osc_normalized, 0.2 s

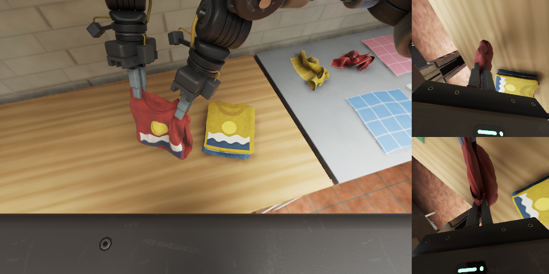R 394 57 276, -23 41 -88, 81 -42 -41, 6. L 457 166 276, -43 5 -90, 81 -42 -41, 7. Base. Head 0 60. Camera 116 0 645, 50 0 -87, 0 -100 0

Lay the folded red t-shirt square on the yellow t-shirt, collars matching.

[-0.003, -0.132, 0.024, 0.000, -0.008, 0.149, 0.90, -0.067, -0.098, 0.025, 0.002, -0.007, 0.150, 0.90, 0.000, 0.000, 0.000, 0.000, 0.000]
